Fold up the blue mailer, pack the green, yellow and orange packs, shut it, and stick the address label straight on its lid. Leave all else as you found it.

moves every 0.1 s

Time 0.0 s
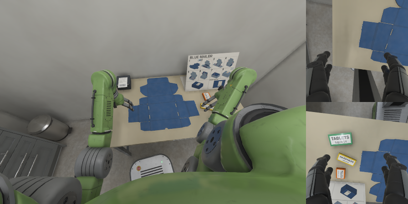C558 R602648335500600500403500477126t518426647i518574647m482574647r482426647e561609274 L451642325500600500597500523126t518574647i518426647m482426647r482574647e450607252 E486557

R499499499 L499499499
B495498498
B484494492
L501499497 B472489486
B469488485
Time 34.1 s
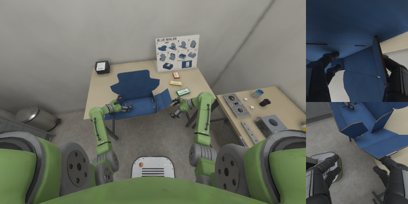C558 R537673341438577514520499598086t518449646i518551646m482551647r482449647e555631259 L450680363557549566433482572087t519551647i518449647m482450647r482553647e447642252 E500557

R472459498501486480500e490485512 Li500500501r500494500e503501493
R469465496502487479500 Lr500494500
R465473494504488478500 L502509497502500503500r500494500
R461479494505489479500
R459488494507490480500 Lt499498500
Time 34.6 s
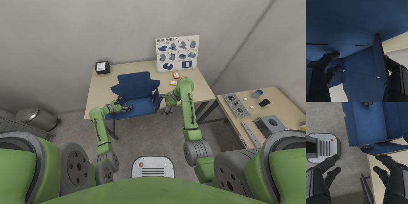C558 R519657339472596508495490599087t518449646i518552646m482551647r482449647e548625262 L450680363557549566433482572086t519551647i518450647m482450647r482551646e447643252 E500557

R460495494509491482500i500500501 Li500499501
R465504494511494486500
R470511494513497489500i500499501
R477518495516499493500 Li500498501
R482523496518500496500
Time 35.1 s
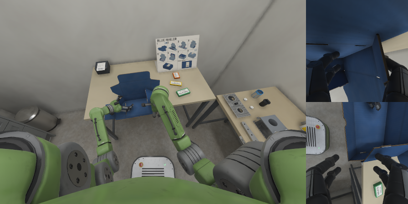C558 R504662337493595530484469594088t518449646i518552647m482551647r482449647e543630257 L450680363557549566433482572086t518551647i518449647m482450647r482551646e447643252 E500557

R488527497519500500500 Lr500495501
R493527500518499502500 Lt500497499
R496518509511499502500e507513488 Li500498500
R496509518502499501500i500498500e494506509 Le503501495
R496503525497500500500 Lt500497500
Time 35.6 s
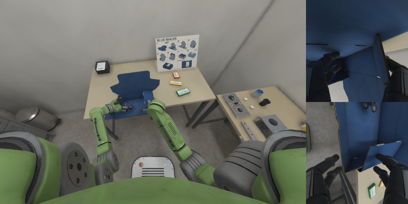C558 R500668341491587549485450585089t518449646i518554646m482551647r482449647e546637249 L450680363557549566433481572086t518551646i518450647m482450647r482552647e447643253 E500557

R496502526494500499500i500496500
R497502524494500498500
R495500521494500499500i500496500 Lt500497501
R486504513494500499500i500497501
R477509504493500499500
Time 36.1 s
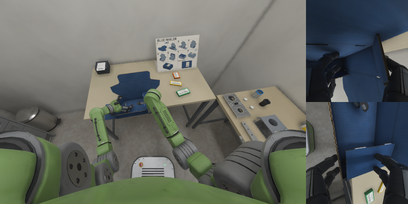C558 R495670351493592539484460590088t518447646i518551646m482551647r482447646e539634262 L450680363557549566433481571086t518551647i518449646m482450647r482551647e447642252 E500557

R477512500490500498500 Li500498501
R483511501487500498500
R490512503484500497500t501502501i500501500m500498500r500502500
R495513504483500497500m500496500 Lr500494500
R500513504483500498500r500502500
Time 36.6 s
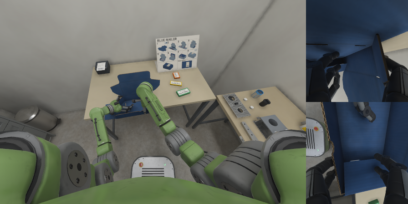C558 R489676351498599516482484597087t519448647i518550647m482553646r482448646e530627275 L450680363557548566433481571086t518551647i518449647m482450647r482550647e447642252 E500557

R505512503485498498500t500503500i500502499 L502509497
R513509500488487497500i500501500m500497501 Lt500498500r500495500
R520506497491473498500i500501500m500497501 Li500499501
R524504497495464499500t499500500m500497501 Lr500496500
R525503500498459500500t500499500
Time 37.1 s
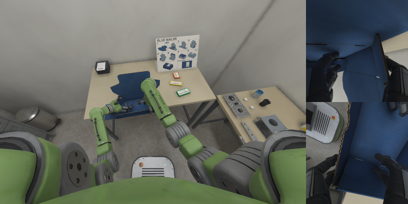C558 R496679350500600500451500587086t519450647i518552647m482552647r482449646e530624282 L450680363557549566433482572086t518550647i518448647m482450647r482550647e447642252 E500557

R523503506500457501500r500500501 Lr500497500
R520502511500457501500t500499500m500496500r500500501
R516500515500457499500r500499500 Lt500499500
R513498519500457496500 Li500499501
R508497520500460494500
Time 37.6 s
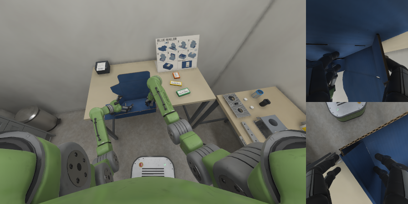C558 R505680357502600500402502520087t518449647i518552647m482551647r482448647e533625285 L450680363557549566433482572086t518551647i518449647m482450647r482550646e447642252 E500557

R504496519500464493500 Lr500497500
R499500515500471494500 Li500500501
R497506511500480495500
R498506505500490497500m500499501
hold
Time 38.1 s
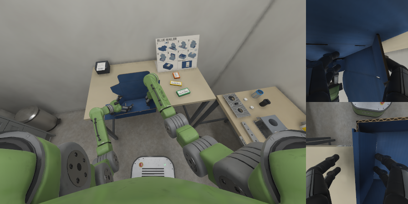C558 R505680363510599501402510483087t518449647i518552647m482550647r482448647e529622291 L450680363557549566433482572086t518551647i518449647m482450647r482551646e447642252 E500557

hold
Rt500510500i500491500m500500499r500509500
R500501500t500526500i500482500r500518500
Rt500525500i500499500
Rt500522499i500486499m500484500r500516499
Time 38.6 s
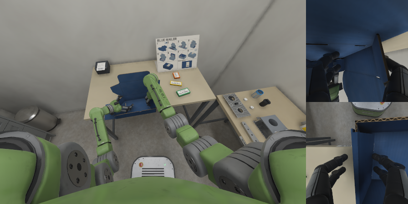C558 R505681363510599502402510483056t518473647i518545647m482550646r482464647e529622291 L450680363557549566433482572086t518551647i518449647m482450647r482551646e447642252 E500557

Rt500521497i500487501m500486501r500514499 Lr500497501
Rt500520497i500488502m500484500r500513499
Rt500517497m500484499r500512500
Rt500510498m500484498r500512499
Rt500507498i500496500m500484497r500512498 Li500499500
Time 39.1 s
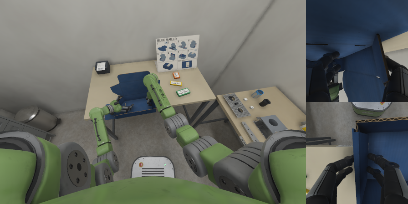C558 R505681363510599502402510483022t518496645i518534649m482530646r482482646e529622291 L450680363557549566433482572086t518551647i518449647m482450647r482551647e447642252 E500557

Rt500510496i500497500m500484497r500513498
Rt500512494m500484496r500512497
R500499500500500500500t500512494r500511497 Lr500496500
Li500500501
hold
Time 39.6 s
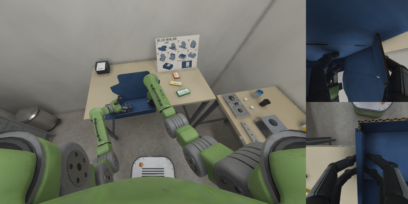C558 R505681363511599501402511482017t518499644i518532649m482523645r482497642e529622291 L450680363557549566433481571086t518551647i518449646m482450647r482551647e447642252 E500557

R499499500500500503500t500493503i500490498m500503501r500493504
R499499501499500509500r500491505
R500500502498500511500i500490498m500502501
R502501501498500509500t500499501i500496499m500499500r500498501e508504501
R502500501499500505500t500512494i500479492m500481494r500517491
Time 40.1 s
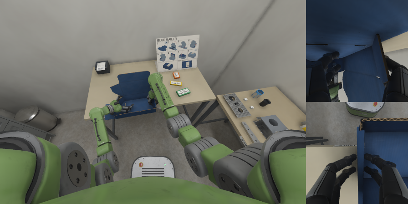C558 R505680363497600499402497481015t518493647i518525647m482525646r482490646e532622292 L450679363557548566433481571086t518551647i518449646m482450647r482551647e447642252 E500557

Rt500523487i500464483m500465485r500533480 Lr500496500
Rt500528481i500456474m500459477r500538472
Ri500463478m500466480r500532476
hold
Rt500524483m500466481
hold
R500497500
hold
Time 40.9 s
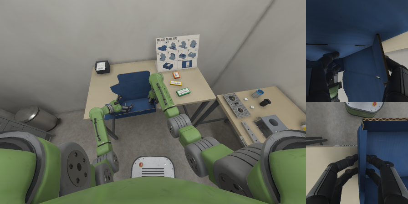C558 R505680363497600499402497481003t518498644i518517645m482517644r482498643e533623291 L450679363557549566433481571086t518551647i518449646m482450647r482551647e447642252 E500557

Li500500502
hold
Lr500497500
Rt500522485i500466481m500469483r500529479 Li500500501
R500499500500500498500t500519487i500470484m500473486r500526482
R500501500501500497500t500517489i500473486m500476488r500523485
R500504500t500516490i500475488m500478490r500521487
